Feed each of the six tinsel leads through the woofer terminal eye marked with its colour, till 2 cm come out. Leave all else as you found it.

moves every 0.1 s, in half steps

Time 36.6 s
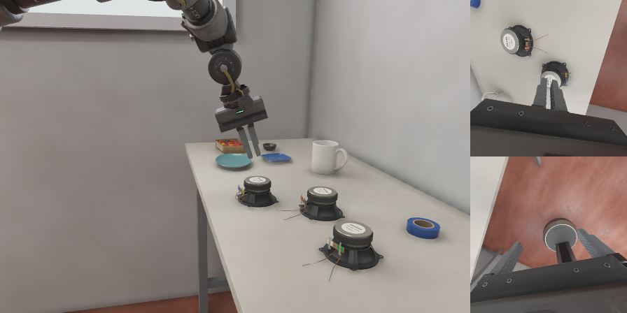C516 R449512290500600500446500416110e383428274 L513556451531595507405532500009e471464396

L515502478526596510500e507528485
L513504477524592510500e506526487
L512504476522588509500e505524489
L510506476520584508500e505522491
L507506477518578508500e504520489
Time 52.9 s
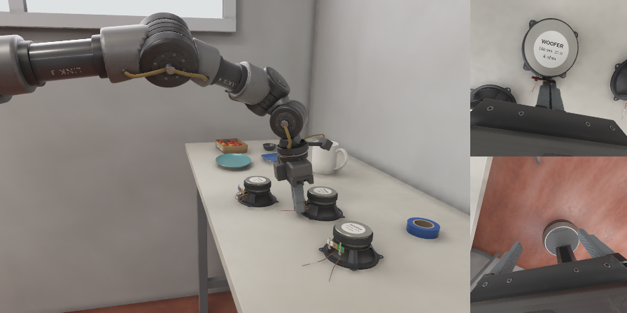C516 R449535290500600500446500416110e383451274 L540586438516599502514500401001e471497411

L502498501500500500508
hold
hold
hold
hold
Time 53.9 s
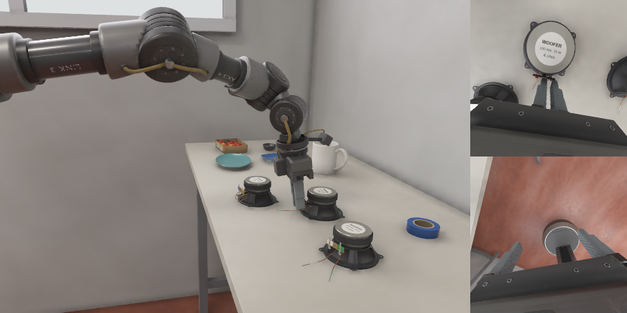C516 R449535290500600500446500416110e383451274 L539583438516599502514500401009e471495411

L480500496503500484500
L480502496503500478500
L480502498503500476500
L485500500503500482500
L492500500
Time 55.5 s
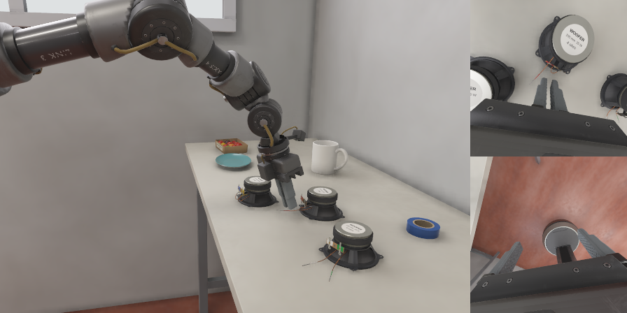C516 R449535290500600500446500416110e383451274 L534583438529596504549488414007e470485401

L495494509469402505500
L495492511467392504500e493492529
L495492511467386506500e496502520
L495494511469382507500e499508516
L495494509470382508510e497504522
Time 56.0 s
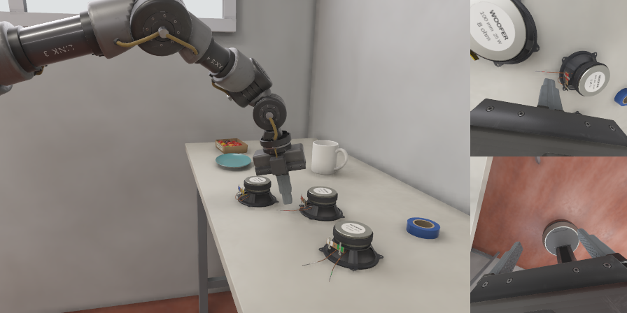C516 R449535290500600500446500416110e383451274 L533581441522597502597478491000e469484408

L495494509473384506509e498504520
L495494509477392507500e495502522
L498496508479402506500e498508518
L498500506482412505500
L499504504484420503500
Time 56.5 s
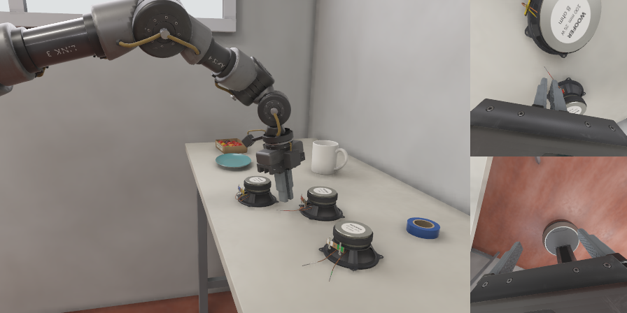C516 R449535290500600500446500416110e383451274 L532581443517599500572488569008e468485413

L499508504486426504500
L501512504488426505500
L501514504490432505500
L499516504491438503500
L499514504493450502500
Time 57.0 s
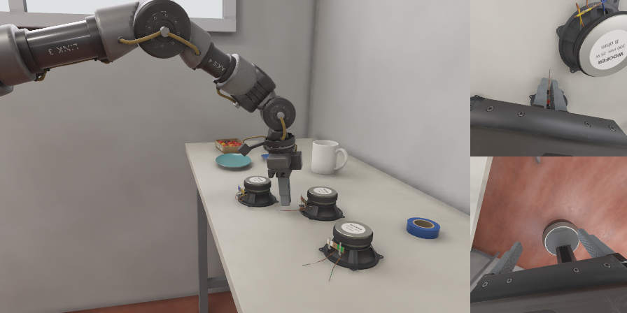C516 R449535290500600500446500416110e383451274 L532584444514599499523497597008e467486418

L499512504495462503500
L500506500496478501500
L500504500497488501500
hold
hold
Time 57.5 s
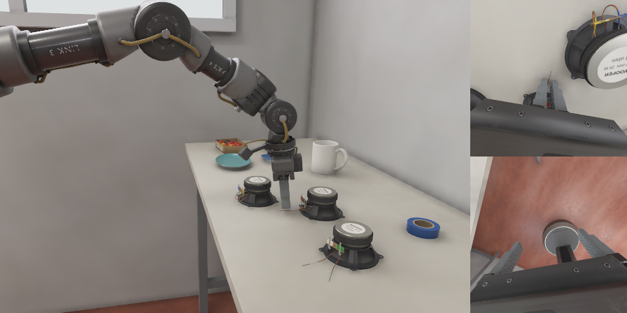C516 R449535290500600500446500416110e383451274 L532585444512599499509500600008e467488420

hold
L498502499
L498506499
L498510499
L498512499
L499510497
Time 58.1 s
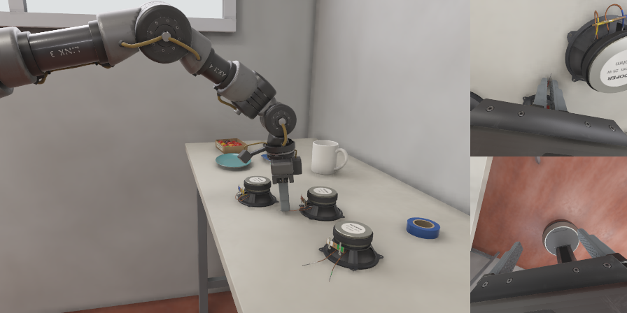C516 R449535290500600500446500416110e383451274 L532587444513599499509500600008e467489420

L499508497
hold
hold
hold
L500502500500500500497
hold
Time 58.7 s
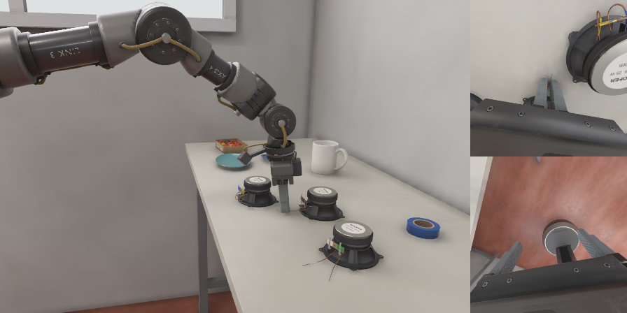C516 R449535290500600500446500416110e383451274 L532588444513599499509500600008e467489419

hold
hold
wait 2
L503498503501508498500
L505494504503518499500
L508488502504532499500
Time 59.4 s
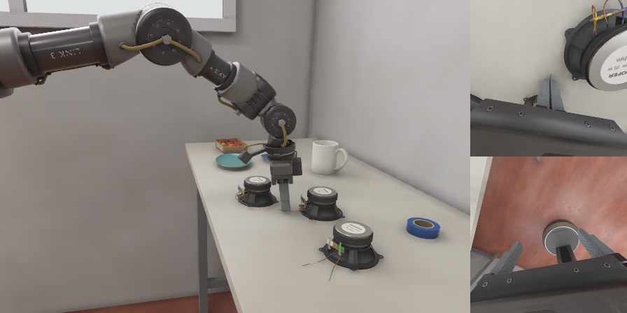C516 R449535290500600500446500416110e383451274 L533587444513599499516499599001e467489420

L510484501506542500500
L510486503507550498500
L507490504509558499500
L505492504509568499500
L506492502511578499500
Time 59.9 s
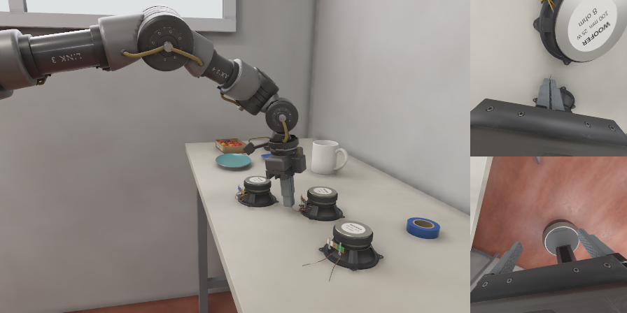C516 R449535290500600500446500416110e383451274 L534585445513599499560493580001e468491419

L508494502513586498500
L506494502515592498500
L505494504515596498500
L503494503515600498500e505528497
L503498503515598498500
